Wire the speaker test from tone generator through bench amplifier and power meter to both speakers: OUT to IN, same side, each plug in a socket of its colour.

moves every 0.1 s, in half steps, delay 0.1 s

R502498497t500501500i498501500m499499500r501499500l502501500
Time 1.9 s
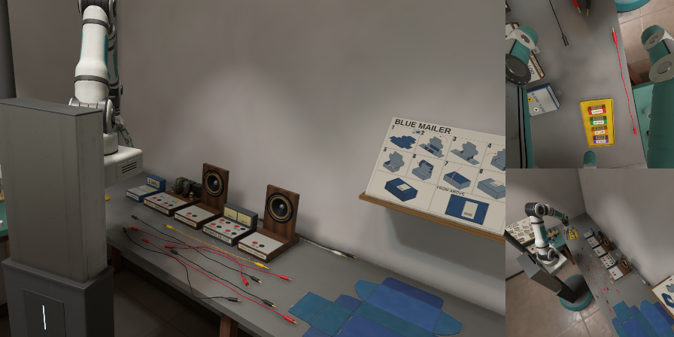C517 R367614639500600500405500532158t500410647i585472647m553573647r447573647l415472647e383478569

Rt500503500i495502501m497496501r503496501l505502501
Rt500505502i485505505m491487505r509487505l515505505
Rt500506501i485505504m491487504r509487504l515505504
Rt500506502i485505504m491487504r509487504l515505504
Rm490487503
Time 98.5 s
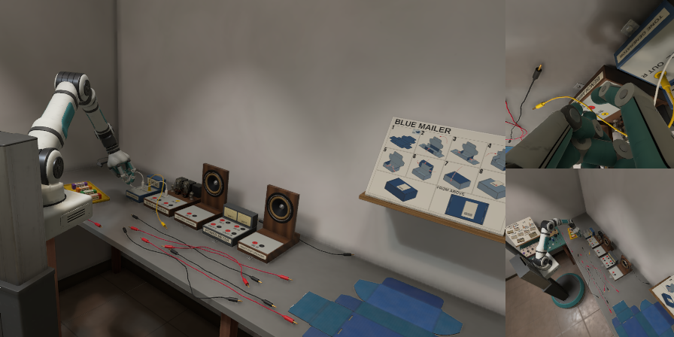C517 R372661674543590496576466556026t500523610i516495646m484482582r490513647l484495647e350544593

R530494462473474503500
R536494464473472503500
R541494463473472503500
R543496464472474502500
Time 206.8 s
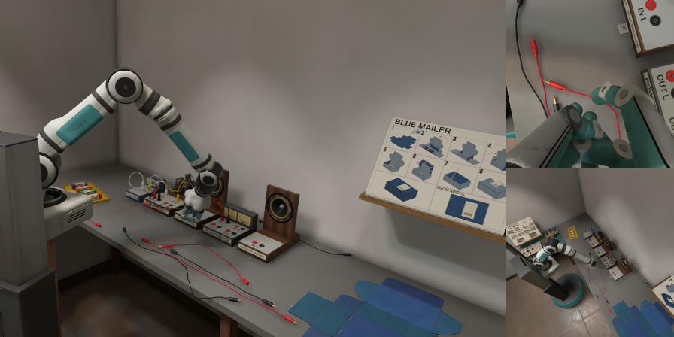C517 R454660591463584540586547480027t500524609i515495646m484482581r490513647l484495647e411533541

R457498471490524527500
R457500471490524527500
R455502473490524527500
R457504474490526527500
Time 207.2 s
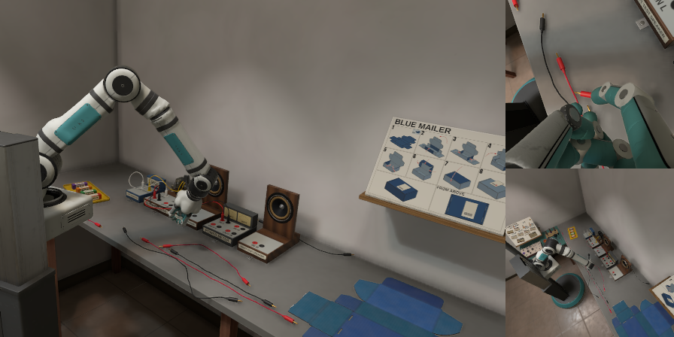C517 R446660585456579542572559464027t500524610i515495646m484481581r490513647l484495647e411532539

R462508478489526526500
R464512479489524526500
R467518481491524526500
R470524486491524526500
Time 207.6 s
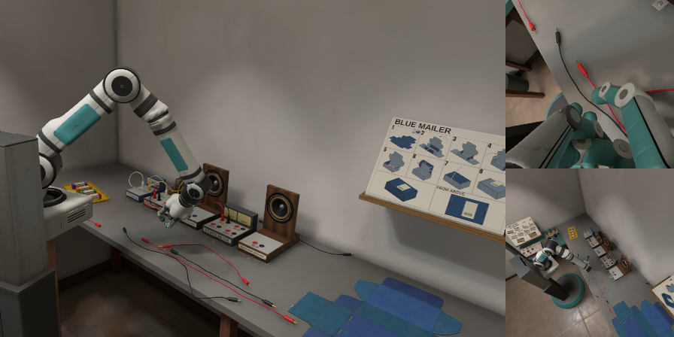C517 R437662580448572545547569445027t500524609i515495646m484482581r490513647l484495647e413534537

R475528490490524527500
R477534494490524527500
R483542500490524525500
R488546503490524525500
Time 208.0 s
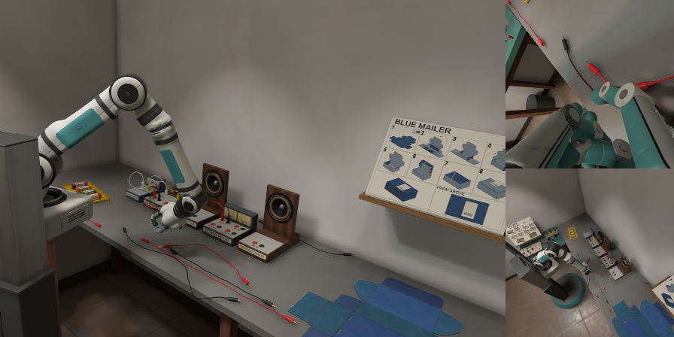C517 R432667579443565550525571435027t500524610i515495646m484481581r490513647l484495647e418538536

R490548503490524525500
R490546503491522523500
R493534503494518518500
R496522502496512512500
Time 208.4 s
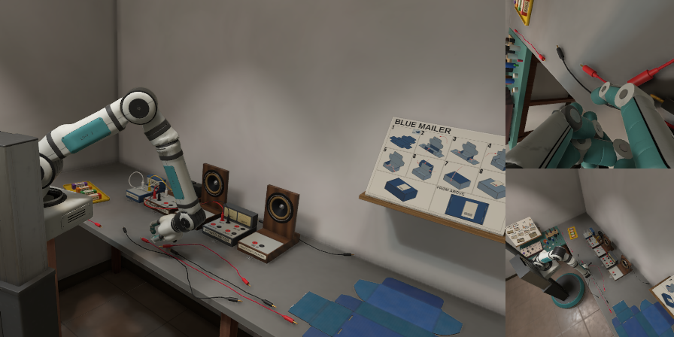C517 R430679580441558556497568427027t500524609i515495646m484482582r490513647l484495647e427550536

R496510502
hold
hold
hold
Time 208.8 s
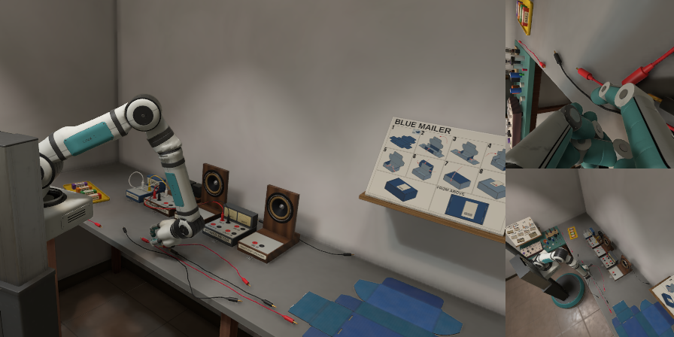C517 R429681580441556558492567426027t500524610i515495646m484481581r490513647l484495647e427552536

R492502504
R485506511
R474512523500498500500
R466516530
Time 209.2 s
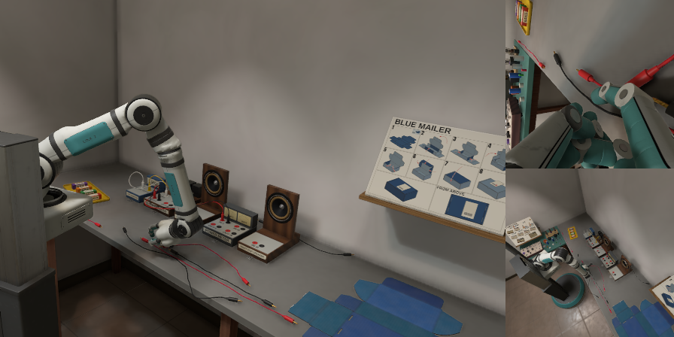C517 R427682583440556557492567426027t500524609i515495646m484482582r490513647l484495647e427553539

R464520533498498499500
R466522534498498499500
R470524528501498498500
R477522518
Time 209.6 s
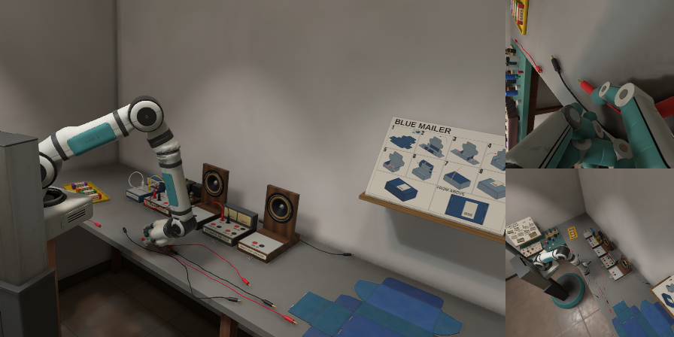C517 R420687590440557556493566425027t500524609i515495646m484482581r490513647l484495647e427554544

R489520509500500500500
R495518504
R497514500
R497508500
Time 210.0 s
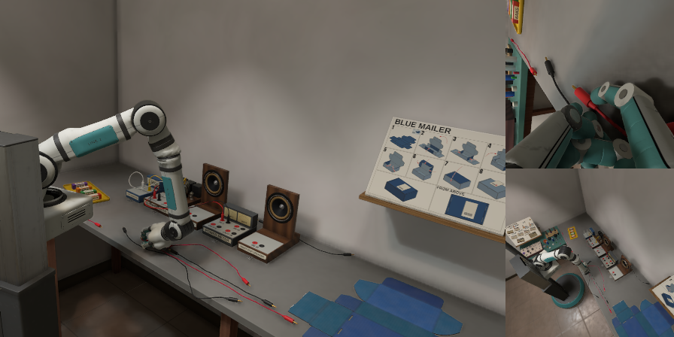C517 R418691592439557556494567426026t500524609i514494646m484482582r490512646l484495647e428558547

R497506500i503502502r502503501
Ri505505503r503506502
Ri508507504r505510503
Ri510508504r505512503
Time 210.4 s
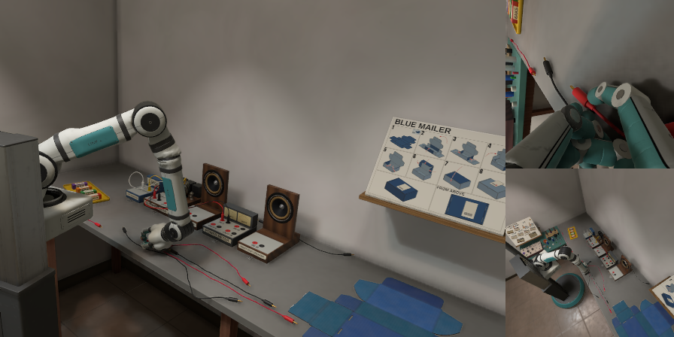C517 R418692592440557556494567426026t500524609i512493646m484482581r489510646l484495647e429559547

Ri513507504r504513504
Ri488509492r512492493
Ri488510492r513492492
Ri489509492
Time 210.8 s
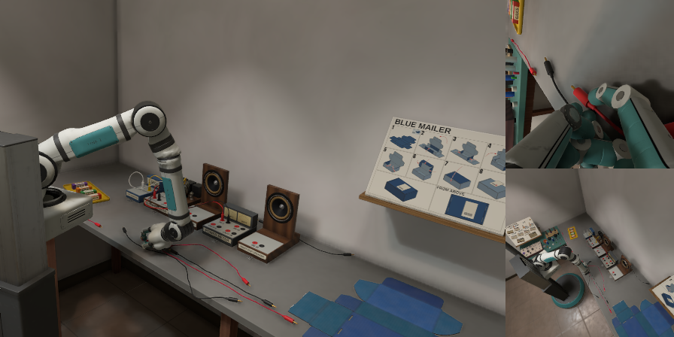C517 R418692592440556556493567426023t500524609i509496645m484482581r493508645l484495647e428559547

Ri497506498r507500498
Ri499506498r507501498
hold
Ri500506499r506502499
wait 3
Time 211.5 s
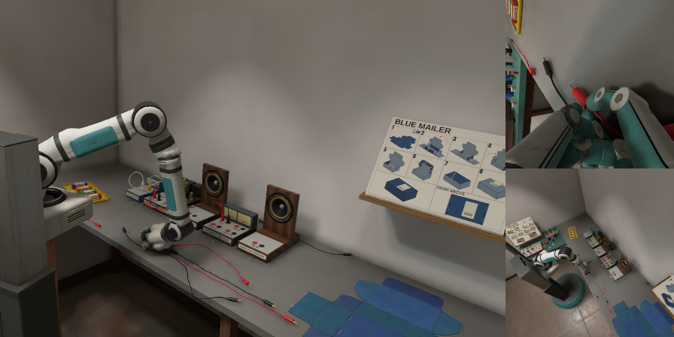C517 R418692592440557556494567426022t500524610i508497644m484481581r494507644l484495647e428559547

Ri488505491r509490491
hold
hold
Rr509492493
R498498499i490506493
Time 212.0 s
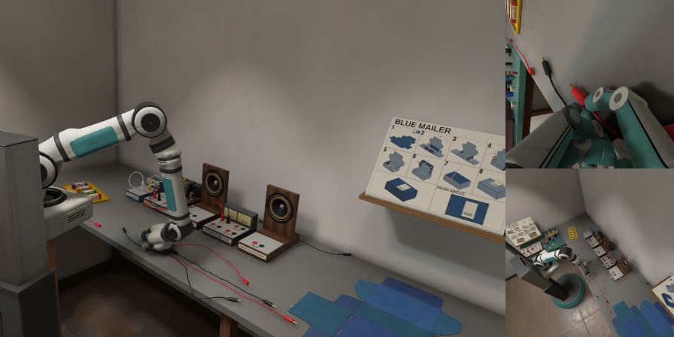C517 R418692592440557556494567426022t500524609i507496643m484482582r493506643l484495647e429559547

hold
hold
hold
hold
R498490499
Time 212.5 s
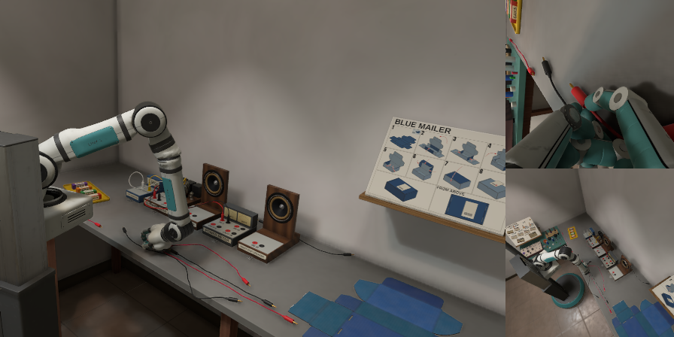C517 R418692592440557556494567426022t500524610i507496643m484481581r493506643l484495647e429559547

R497478500501498498500
R493464510502496497500
R487456522503494495500
R476460544506492492500
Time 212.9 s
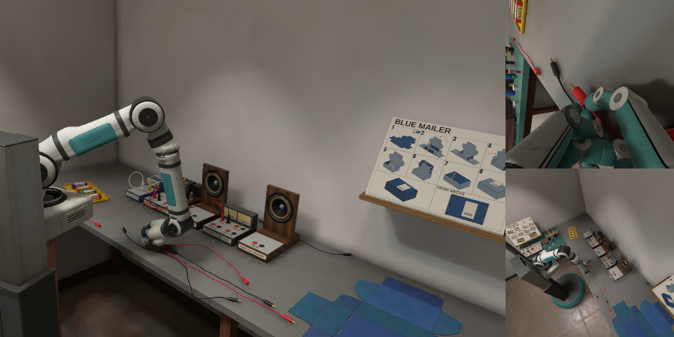C517 R417686594439557555497568426022t500524609i507496643m484482582r493506643l484495647e425553548

R466466564508488489500
R459474579509484484500
R457480585510482483500
R454484585512482484500
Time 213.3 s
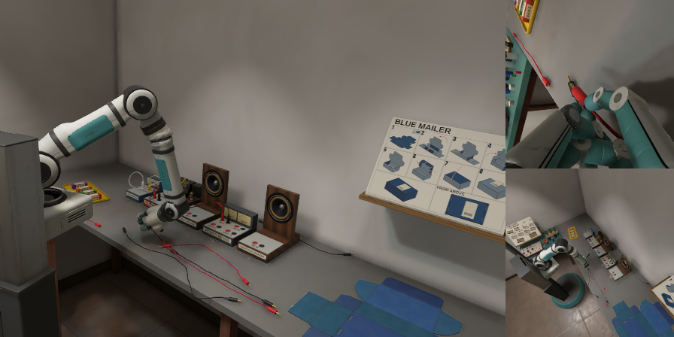C517 R409680610440561552513571431022t500524610i507496643m484481581r493506643l484495647e415547559

R454484585512484484500
R456484586512484484500
R456484586512484484500
R456484586512484484500
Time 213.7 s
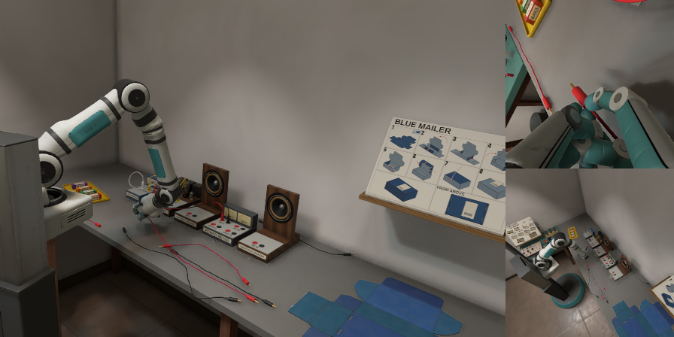C517 R400678627441564550528574439022t500524609i507496643m484482582r493506643l484495647e408545567

R456482586512482484500
R458482586510482483500
R458484586510484483500
R457484585512484484500
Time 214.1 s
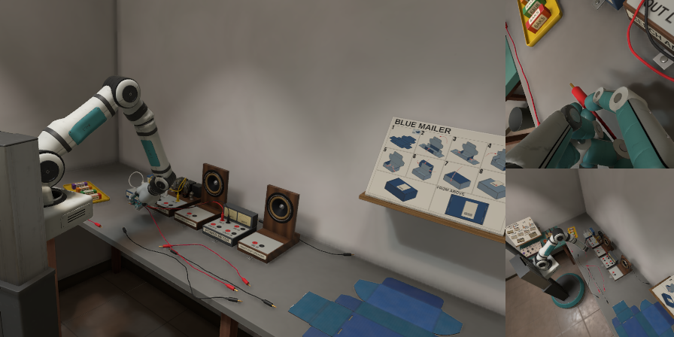C517 R391675646443568546545573449022t500524609i507496643m484482581r493506643l484495647e397544576

R459482584513482482500
R469480574514480480500
R480478562515478479500
R497476545515476479500
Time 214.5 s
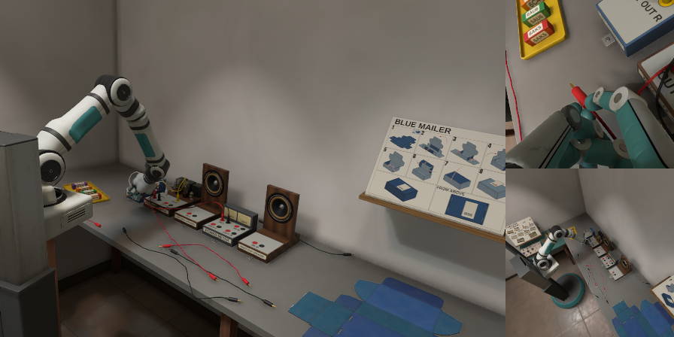C517 R383671665446572544564569466022t500524609i507496643m484482582r493506643l484495647e387544584

R512474531515476476500
R523474516515476476500
R528474505515476476500
R534474500515476476500
